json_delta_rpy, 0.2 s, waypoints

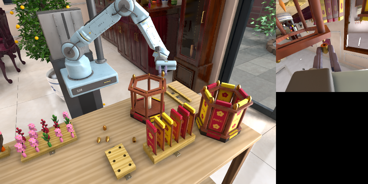R 512 317 216, 81 -58 -12, 58 81 0, 15. Camera 1103 -141 615, -72 39 -57, 50 87 -4

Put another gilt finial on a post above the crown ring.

{"arm": {"position": {"x": -0.3, "y": 0.4, "z": -2.0}, "grip": 0.00}}
